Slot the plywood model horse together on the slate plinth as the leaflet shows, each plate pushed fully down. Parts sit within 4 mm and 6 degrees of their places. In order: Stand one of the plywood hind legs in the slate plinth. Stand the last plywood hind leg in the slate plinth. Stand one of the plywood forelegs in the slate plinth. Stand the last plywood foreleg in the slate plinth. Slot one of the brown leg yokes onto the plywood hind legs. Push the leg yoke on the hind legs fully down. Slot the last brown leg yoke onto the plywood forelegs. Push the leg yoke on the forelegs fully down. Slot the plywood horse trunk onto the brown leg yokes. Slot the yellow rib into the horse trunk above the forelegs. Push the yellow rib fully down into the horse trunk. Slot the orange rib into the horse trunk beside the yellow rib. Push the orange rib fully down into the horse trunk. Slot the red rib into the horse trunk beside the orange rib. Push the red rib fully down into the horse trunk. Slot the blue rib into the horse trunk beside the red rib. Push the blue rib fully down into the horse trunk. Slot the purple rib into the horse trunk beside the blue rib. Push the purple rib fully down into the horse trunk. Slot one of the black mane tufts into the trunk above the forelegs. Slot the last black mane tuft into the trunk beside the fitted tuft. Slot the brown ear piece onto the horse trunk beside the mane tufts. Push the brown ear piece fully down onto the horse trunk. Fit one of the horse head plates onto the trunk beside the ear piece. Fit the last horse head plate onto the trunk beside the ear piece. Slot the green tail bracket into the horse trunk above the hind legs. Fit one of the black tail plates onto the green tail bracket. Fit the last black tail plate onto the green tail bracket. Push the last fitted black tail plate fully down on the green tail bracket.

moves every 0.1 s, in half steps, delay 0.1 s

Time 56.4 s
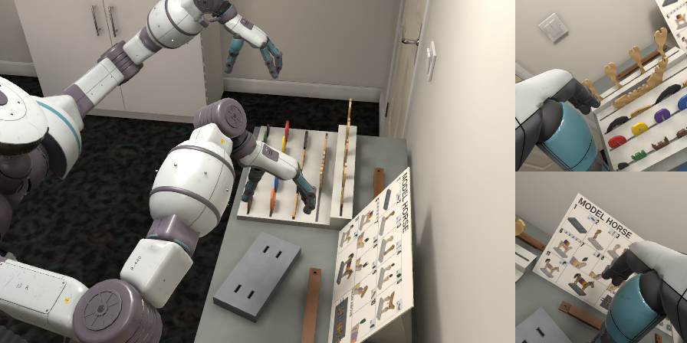C541 R510723486500600500598500482119t521486652i530630654m506630655e441700388 L495719623500600501402500518119t521513652i530370654m506370654e386733661

hold
R500498500 L500496500
R500490500e504512506 L500490500e498490500
R498478500e506516508 L498480500
R498470500e506508512 L498470500e494468500
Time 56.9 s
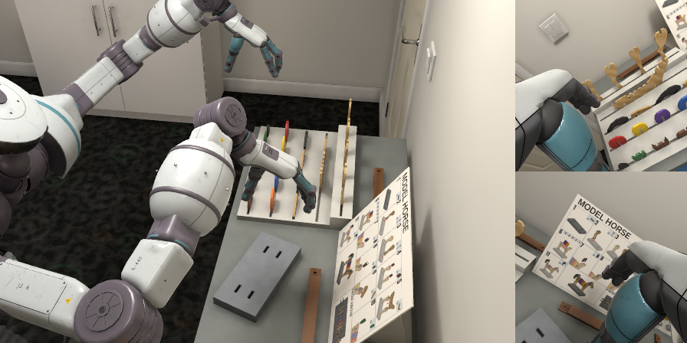C541 R510722486500600500598500482119t521486652i530630654m506630655e442701388 L495718623500600501402500518119t521513652i530370654m506370654e386732661

R498464500e504498512 L498464500e494460502
R500452502500500498500e503488514 L500452500e492446502
R500448500e503484516 L500448500e490438504
R500446500e501478514 L500446500500500498500e488436504
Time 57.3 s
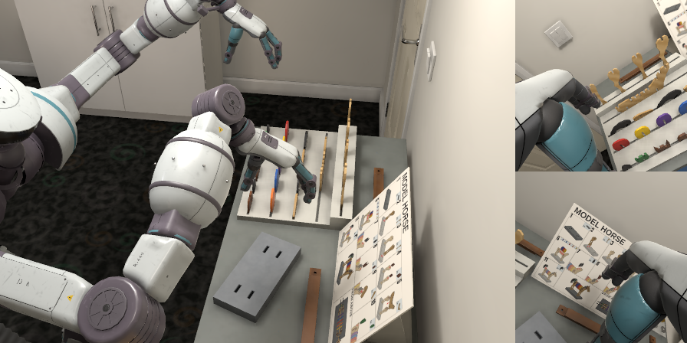C541 R510713486501600500598499482119t521486652i530630654m506630655e443701390 L495709623500600501402500518119t521513652i530370654m506370654e385724662

R500452500e500476512 L500452500e490442502
R500456500e498474510 L500456500e492448502
R500456500e498470508 L500456500e494448500
R500456500e498470508 L500454500e492446500
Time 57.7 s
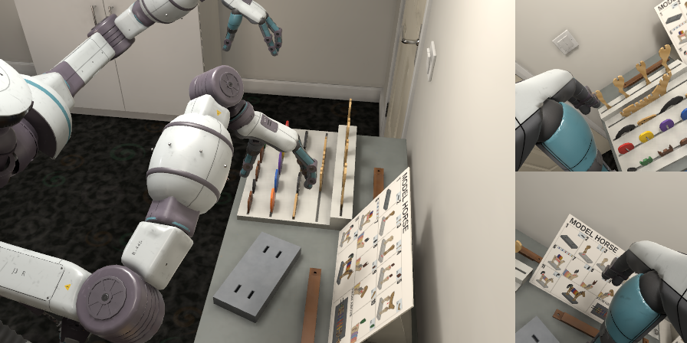C541 R510703486501600500598499482119t521486652i530630654m506630655e443696393 L495699623500600501402500518119t521513652i530370654m506370654e383711663

R500454500e498468510 L500454500e490444502
R500454500e498468508 L500454500e490444500
R500458500e498470508 L500458500e490448500
R500462502e496472506 L500462500e492452502
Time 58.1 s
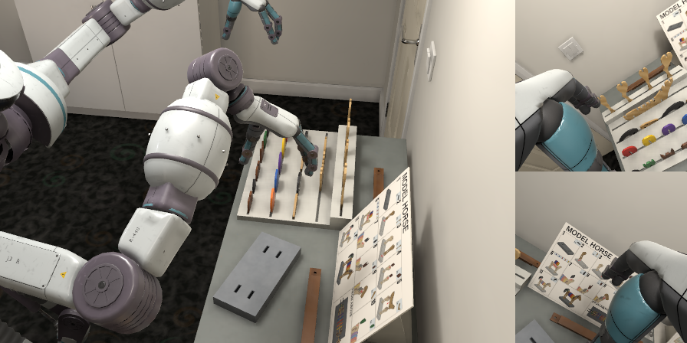C541 R510694486501600500598499482119t521486652i530630654m506630655e442689395 L494690623500600501402500518119t521513652i530370654m506370654e381699663

R500458502e496466508 L500458500e490446502
R500454500500500498500e494464506 L500456500e488442502
R500452498e494464506 L498450500500500498500e484432503
R498456500e494466506 L500456498e484438503
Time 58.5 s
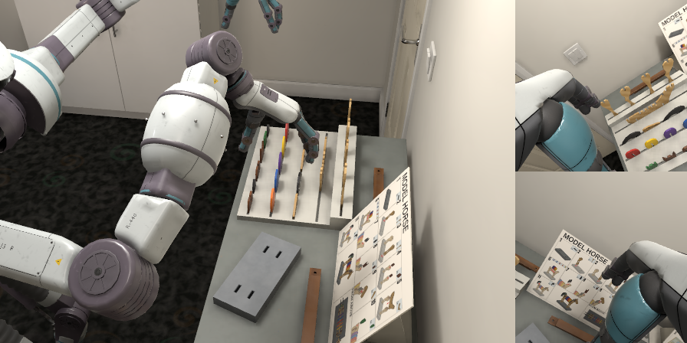C541 R510685486501600500598499482119t521486652i530630654m506630655e441683396 L494681623501600501402500518119t521513652i530370654m506370654e378687664

R498456500e494464508 L500456498e484432503
R500454500e492462508 L500454500e482430503
R500452500e490462508 L498454500e478422503
R498450502e490458510 L498446502e472410503
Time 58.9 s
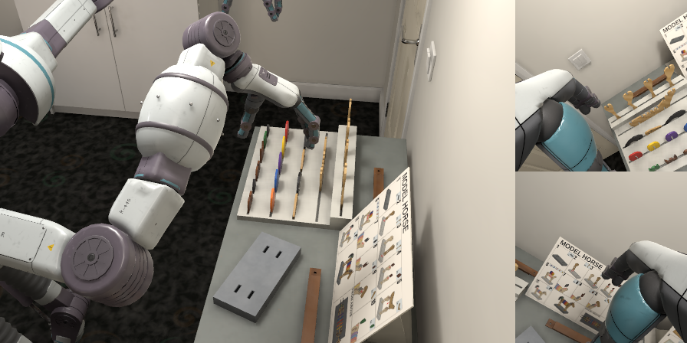C541 R510676486501600500598499482119t521486652i530630654m506630655e440675398 L494672623501600501402501518119t521513652i530370654m506370654e375672664

R498452502e488458508 L500452500e474410501
R498458500e486462509 L500458500e476416501
R500452500500500498500e484458511 L500454500e474410499
R500452500e482458511 L500452500e472406499
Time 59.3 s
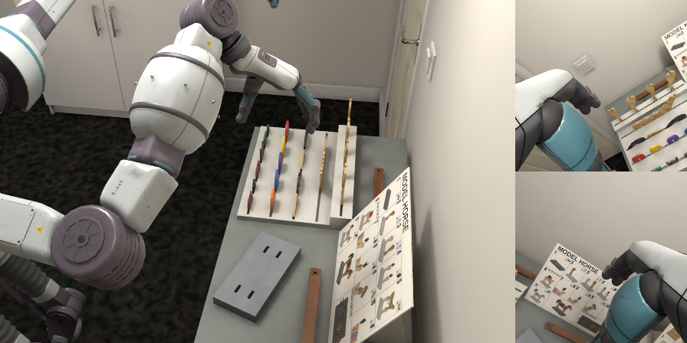C541 R510666486501600500598499482119t521486652i530630654m506630655e438667400 L494662623501600501402501518119t521514652i530370654m506370654e370653664

R500456500e480460513 L498454500e476408497
R498460498e478462513 L500456500e478412497
R500460500e477464517 L502458500e478410495
R502470500e473470517 L502470500e480412493
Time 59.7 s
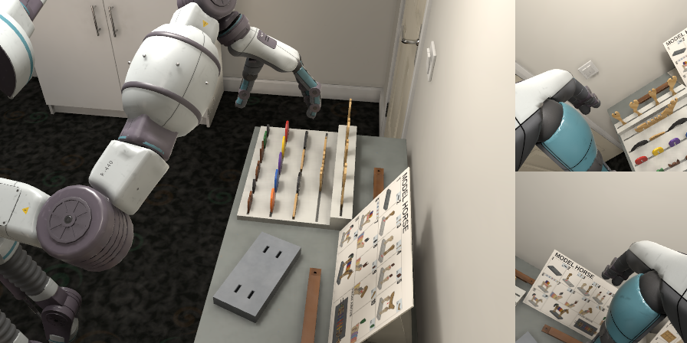C541 R510656486502600500598498482119t521486652i530630654m506630655e434659402 L494653623501600501402501518119t521514652i530370654m506370654e365633663

R504482500500500502500e471476517 L504480500e484420493
R504494500e479492517 L504490500500500500500e492444492
R504506500500500502500e493512514 L506502498500500502500
R504516500e502522508 L506512500
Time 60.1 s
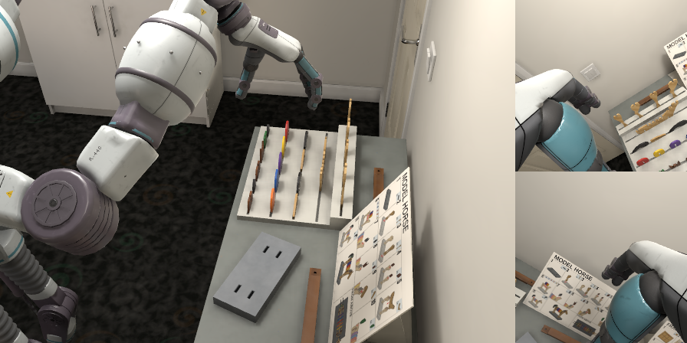C541 R510653486501600500598499482119t521486652i530630654m506630655e428653406 L494649623500600501402500518119t521514652i530370654m506370654e362616661

R506502500
hold
hold
hold
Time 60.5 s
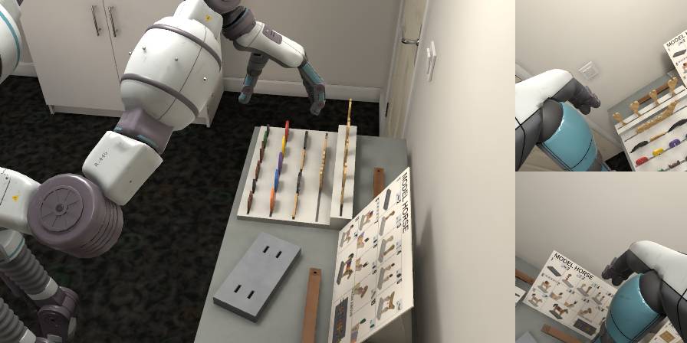C541 R511655486500600500598500482119t521486652i530630654m506630655e429656407 L496651623499600501402499518119t521514652i530370654m506370654e363615661

B499501500
B499506498
B499512495
R500498504 B498518493
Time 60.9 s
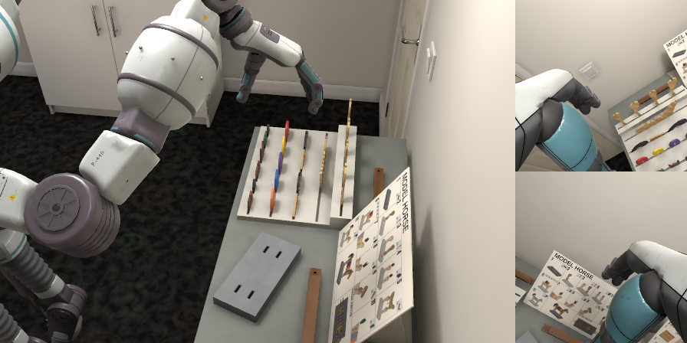C541 R510655486500600500598500482119t521486652i530630654m506630655e428656407 L495650623500600501402500518119t521514652i530370654m506370654e363615662

B497523491
B496528489
B495532487
B495534486
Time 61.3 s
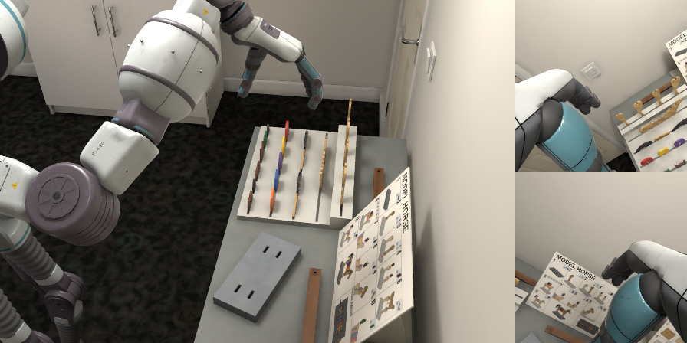C541 R511655491500600500598500479119t521486652i530630654m506630655e427656413 L499650628500600501402500521119t521514652i530370654m506370654e367615669

B495536486
B495538485
B495539485
B495538485
